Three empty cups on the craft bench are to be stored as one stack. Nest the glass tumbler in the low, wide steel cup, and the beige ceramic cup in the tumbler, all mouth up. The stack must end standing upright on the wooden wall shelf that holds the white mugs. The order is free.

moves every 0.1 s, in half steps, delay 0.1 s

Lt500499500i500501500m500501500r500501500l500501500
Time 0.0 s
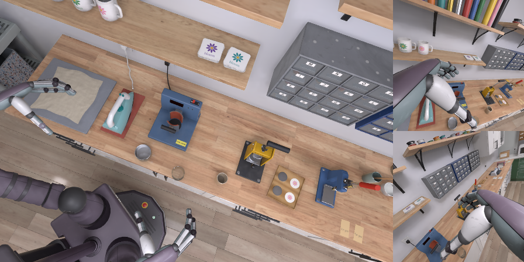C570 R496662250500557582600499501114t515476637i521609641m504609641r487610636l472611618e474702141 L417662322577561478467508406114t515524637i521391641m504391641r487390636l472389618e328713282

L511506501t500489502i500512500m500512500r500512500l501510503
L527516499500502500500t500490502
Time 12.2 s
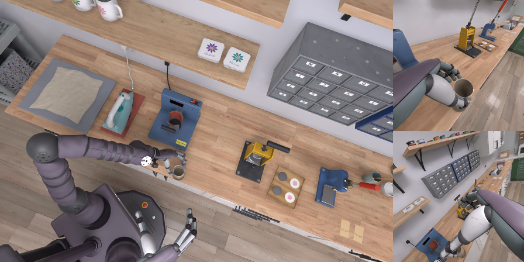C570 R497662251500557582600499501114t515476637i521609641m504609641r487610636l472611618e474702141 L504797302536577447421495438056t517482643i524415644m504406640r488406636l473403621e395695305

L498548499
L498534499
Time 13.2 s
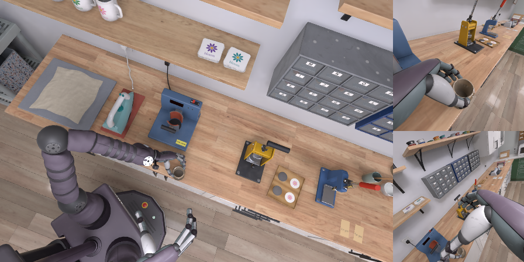C570 R497662251500557582600499501114t515476637i521609641m504609641r487610636l472611618e474702141 L504804302536577447421494438058t517483644i524414644m504406641r488406636l473403621e398698311

L500500500i500498500m500498500
L504508500505500498500
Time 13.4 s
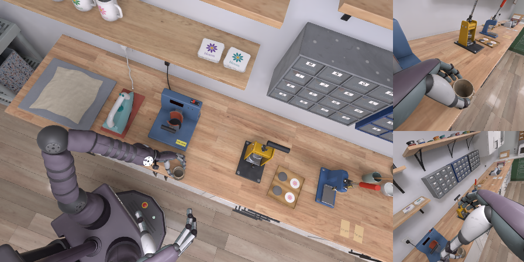C570 R497662251500557582600499501114t515476637i521609641m504609641r487610636l472611618e474702141 L504804302536577447421495438061t517485643i524412644m504405640r488404636l473402621e398698311

L510516498510500498500r500499500
L512522497512500499500i500501500
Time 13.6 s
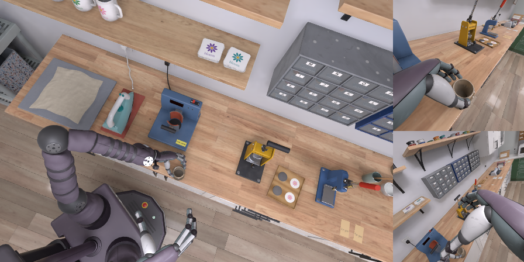C570 R497662251500557582600499501114t515476637i521609641m504609641r487610636l472611618e474702141 L505805302537578449421496438062t519485643i524412644m504404640r487404636l473401621e399699311

L513522495512500499500
L508520497t497498500i499503500
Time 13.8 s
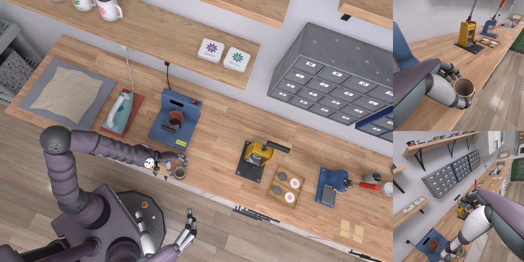C570 R496662250500557582600499501114t515476637i521609641m504609641r487610636l472611618e474702141 L506806302537579451421499438065t521487644i525410644m504404640r487403636l473401621e401699311

Lt496496500
Lt496495500i498506500
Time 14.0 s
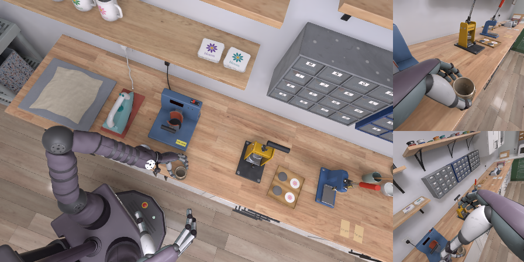C570 R497662250500557582600499501114t515476637i521609641m504609641r487610636l472611618e474702141 L507808302538580453422500438066t519488644i525409644m504404640r487403636l473401621e402699311

Lt496510499i496491497r500503500l500502500
Lt496516497i496492497m500502500
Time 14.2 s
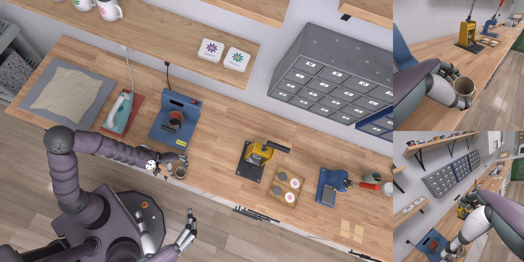C570 R497662250500557582600499501114t515476637i521609641m504609641r487610636l472611618e474702141 L507808302538580453422500438068t517489644i524408643m504404640r487404636l473402621e402699311

Lt498509498i497496499m500503500
Lt499516497i500501499m500499500r500498500l500498500
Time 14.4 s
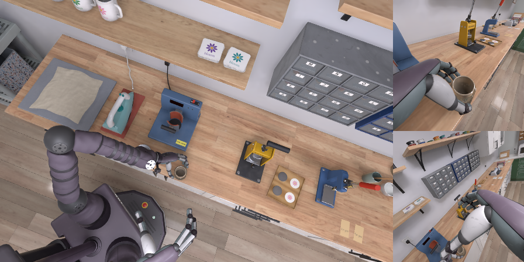C570 R497662251500557582600499501114t515476637i521609641m504609641r487610636l472611618e474702141 L507808302537580453422500438081t515500641i521402641m504406640r488406636l473403621e403699311

Lm500498500l500497500
L498500499500494500500i500501499
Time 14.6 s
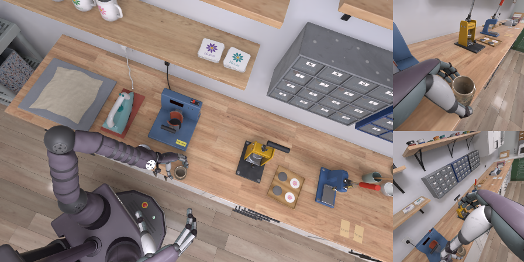C570 R497662251500557582600499501114t515476637i521609641m504609641r487610636l472611618e474702141 L507808302537580453421500438089t515509640i521404641m504405641r487404636l473401621e403699311

L496500500500486500500r500499500
L494500499500474500500
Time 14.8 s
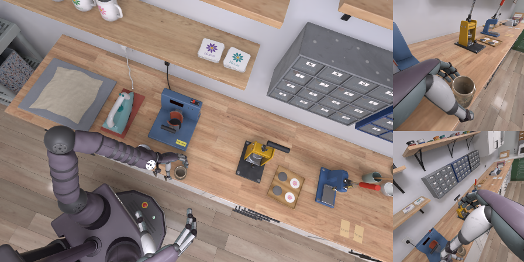C570 R497662251500557582600499501114t515476637i521609641m504609641r487610636l472611618e474702141 L507809302538580454423500436092t515512640i521404640m504404640r487404636l473400621e403699311

L494500499500464500500
L495500497500456500500
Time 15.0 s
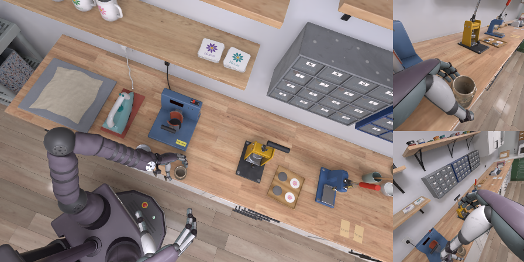C570 R497662251500557582600499501114t515476637i521609641m504609641r487610636l472611618e474702141 L506809302543580457429500429093t515512640i521404640m504404640r487404636l473400621e404697308

L496500494500452500500
L497500492500450500500
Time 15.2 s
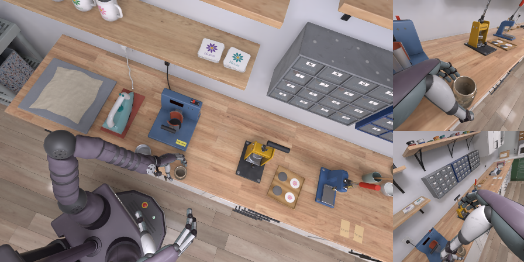C570 R497662251500557582600499501114t515476637i521609641m504609641r487610636l472611618e474702141 L507809302548580463440500420093t515512640i521404640m504404640r487403636l473400621e406696305

L499498488502450501500
L501498489502450501500
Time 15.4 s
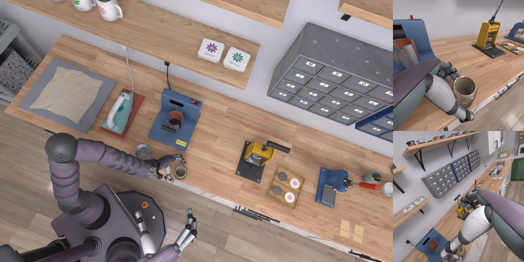C570 R497662250500557582600499501114t515476637i521609641m504609641r487610636l472611618e474702141 L507809302553580471452500412093t515512640i521404640m504404640r487403636l473400621e408695303

L501496489502450501500
L502498490500450500500
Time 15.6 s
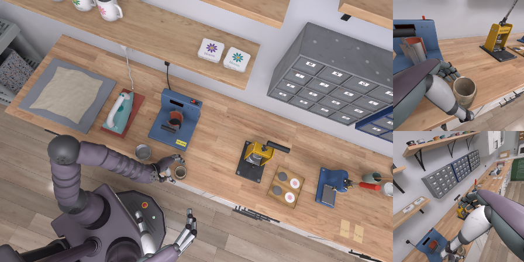C570 R497662250500557582600499501114t515476637i521609641m504609641r487610636l472611618e474702141 L507809302557580479465500406093t515512640i521404640m504404640r487403636l473400621e411695301

L504498491500450500500
L505500494500456500500
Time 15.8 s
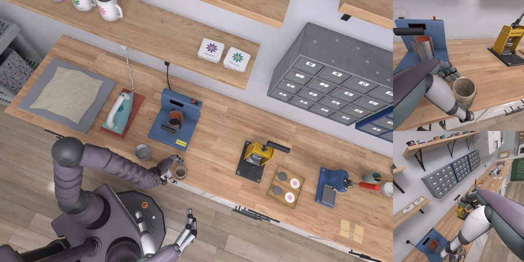C570 R497662250500557582600499501114t515476637i521609641m504609641r487610636l472611618e474702141 L508808301559580487479500402093t515512640i521404640m504404640r487403636l473400621e415696300

L504500495500462500500
L504500497500472500500
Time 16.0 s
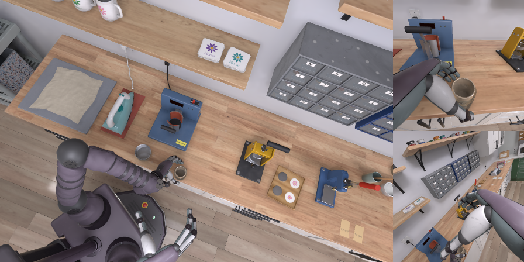C570 R497662250500557582600499501114t515476637i521609641m504609641r487610636l472611618e474702141 L508808301560580495491500400093t515512640i521404640m504404640r487403636l473400621e419696299

L504500497500480500500
hold
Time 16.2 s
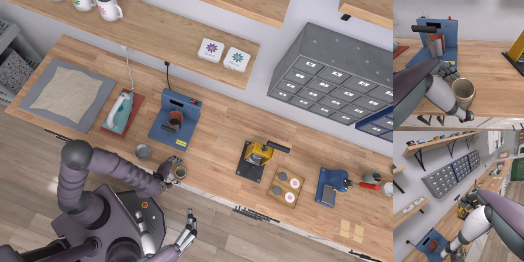C570 R497662250500557582600499501114t515476637i521609641m504609641r487610636l472611618e474702141 L509809301560580499498500400093t515512640i521404640m504404640r487403636l473400621e421697298

L499500497500494500500
L498498499
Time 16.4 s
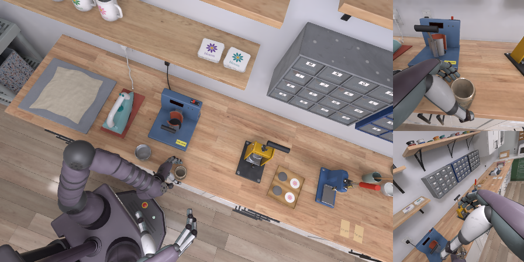C570 R497662250500557582600499501114t515476637i521609641m504609641r487610636l472611618e474702141 L509809301560580500500500400093t515512640i521404640m504404640r487403636l473400621e422697298

hold
hold
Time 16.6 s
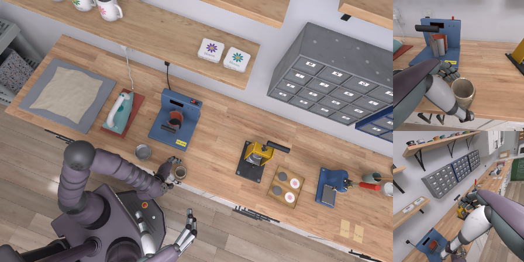C570 R497662250500557582600499501114t515476637i521609641m504609641r487610636l472611618e474702141 L509809301560580500501500400093t515512640i521404640m504404640r487403636l473400621e422697298

hold
Lt503484500i500517500m500515500
Lt504476502i501517500
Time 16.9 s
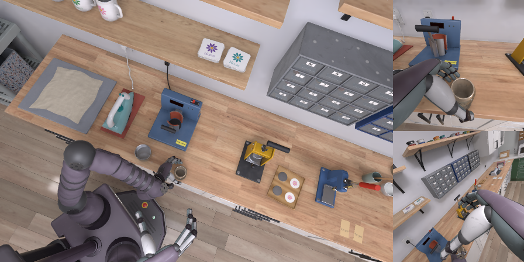C570 R497662250500557582600499501114t515476637i521609641m504609641r487610636l472611618e474702141 L509809301560580500500500400085t515508640i521409641m504408641r487403636l473400621e422697298

Lt504470502i500516500m500514500
Lt503473500i500514500m500513500
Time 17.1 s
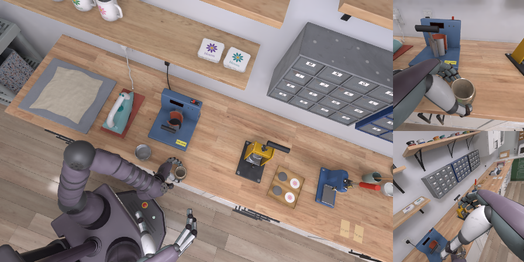C570 R497662250500557582600499501114t515476637i521609641m504609641r487610636l472611618e474702141 L509809301560580500500500400062t518495641i522417641m504417641r487403636l473400621e422697298

Lt503466499m500513500
Lt502466498m500514499
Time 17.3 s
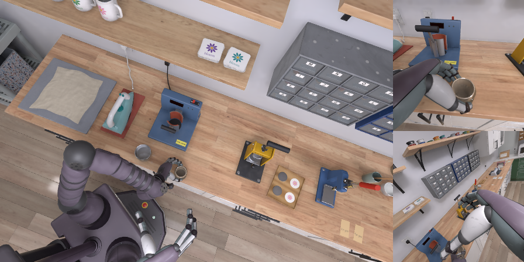C570 R497662250500557582600499501114t515476637i521609641m504609641r487610636l472611618e474702141 L509808301560580501500500400061t519493643i522417642m504418642r487403636l473400621e422697298

hold
Lt500468497i499516498
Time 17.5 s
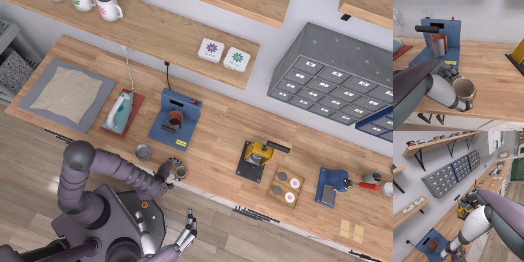C570 R497662250500557582600499501114t515476637i521609641m504609641r487610636l472611618e474702141 L509808301560580501500501400060t520492644i522416642m504417643r487403636l473400621e422697298

Lm500515497
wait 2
L497494501498496499500
L495484502498492499500
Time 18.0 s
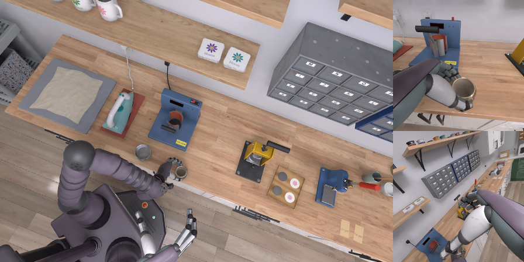C570 R497662250500557582600499501114t515476637i521609641m504609641r487610636l472611618e474702141 L509808301560580501501500400060t520492644i522416642m503417643r487403636l473400621e422697298

L486470507500482500500
L474454514500472500500
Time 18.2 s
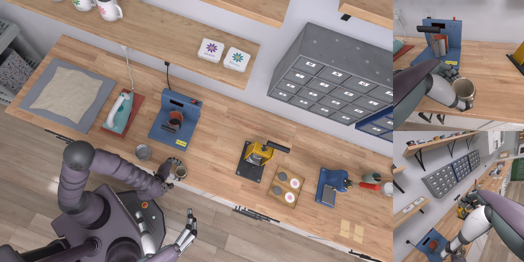C570 R497662251500557582600499501114t515476637i521609641m504609641r487610636l472611618e474702141 L508807302560580503504500400060t520492644i522416642m503417643r487403636l473400621e421697297

L454446523500462500500
L437442530500456500500
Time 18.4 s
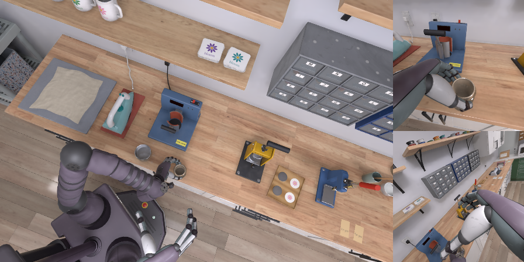C570 R497662250500557582600499501114t515476637i521609641m504609641r487610636l472611618e474702141 L505803304560580509514500401060t520492644i522416642m503417643r487403636l473400621e418695296

L424444535500452500500
L419448537500450500500
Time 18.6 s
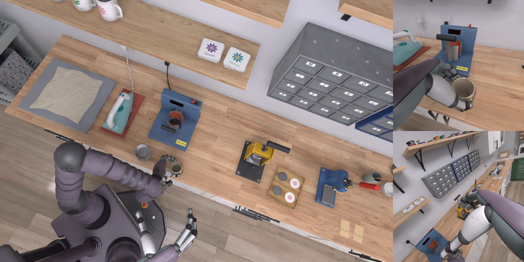C570 R497662250500557582600499501114t515476637i521609641m504609641r487610636l472611618e474702141 L500798307558580516527500404060t520492644i522416642m503417643r487403636l473400621e414693295

L417450536500450500500
L416454533500450500500
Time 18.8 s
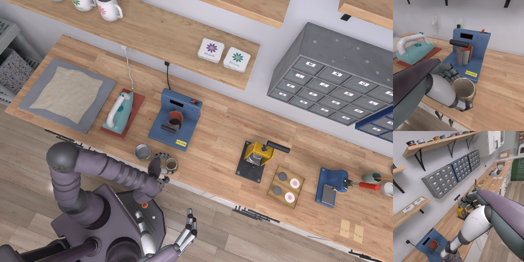C570 R497662250500557582600499501114t515476637i521609641m504609641r487610636l472611618e474702141 L493794310555580524541500409060t520492644i522416642m503417643r487403636l473400621e409692295

L416458533500450500500
L414464533500448500500
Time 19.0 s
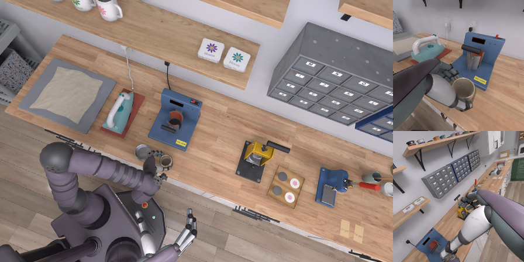C570 R497662250500557582600499501114t515476637i521609641m504609641r487610636l472611618e474702141 L486790313551580532553500415060t520492644i522416642m503417643r487403636l473400621e405691294

L414472537500448500500
L412482541500448500500
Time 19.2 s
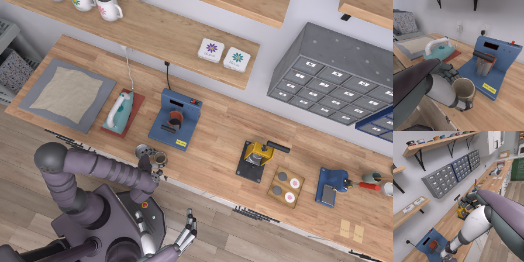C570 R497662250500557582600499501114t515476637i521609641m504609641r487610636l472611618e474702141 L479788316546580539565500424060t520492644i522416642m503417643r487403636l473400621e402690294

L410494546500450500500
L411506549500450500500
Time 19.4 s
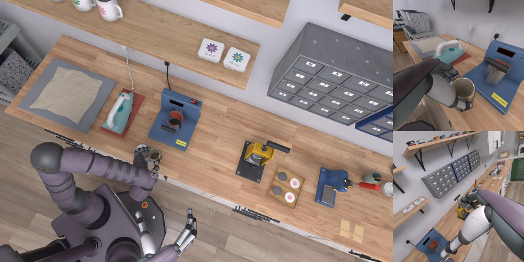C570 R497662250500557582600499501114t515476637i521609641m504609641r487610636l472611618e474702141 L471787320540580545575499434060t520492644i522416642m503417643r487403636l473400621e400690294

L420516544501456503500
L436524538501462503500
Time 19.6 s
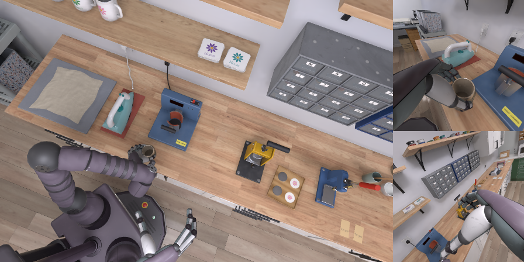C570 R497662250500557582600499501114t515476637i521609641m504609641r487610636l472611618e474702141 L464788325533580550584499445060t520492644i522416642m503417643r487403636l473400621e399690295

L456526524501472503500
L474522514500480500500
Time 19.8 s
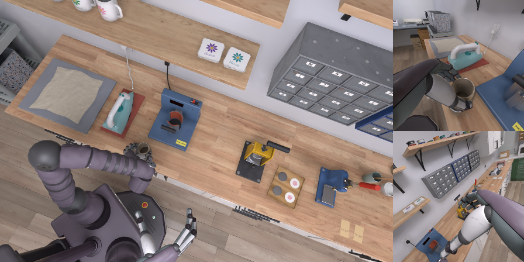C570 R497662251500557582600499501114t515476637i521609641m504609641r487610636l472611618e474702141 L459791328528580553588500453060t520492644i522416642m503417643r487403636l473400621e400691296

hold
hold
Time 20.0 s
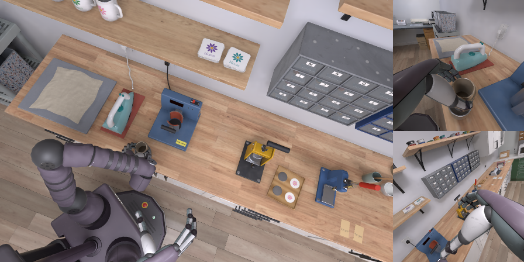C570 R497662251500557582600499501114t515476637i521609641m504609641r487610636l472611618e474702141 L458792328526580554590500457060t520492644i522416642m503417643r487403636l473400621e401691297

L498500499
hold
L498498499
hold
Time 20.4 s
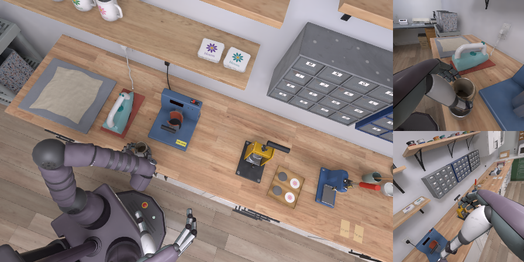C570 R497662251500557582600499501114t515476637i521609641m504609641r487610636l472611618e474702141 L458793328526580554591500457060t520492644i522416642m503417643r487403636l473400621e401692297

L496502498
L494510495
L494522493
